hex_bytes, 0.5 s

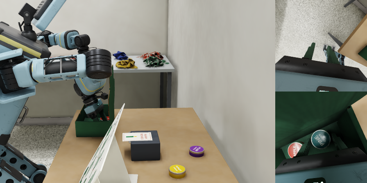R -165 561 1350, 43 90 -10, -21 -1 -98, 70. L -313 421 1820, 7 100 2, 30 0 -95, 40. Base. Camera 582, 0 28 96, 100 1 0

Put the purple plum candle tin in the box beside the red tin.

90B8095A07C17A17F0525800800800800800800A27800800800
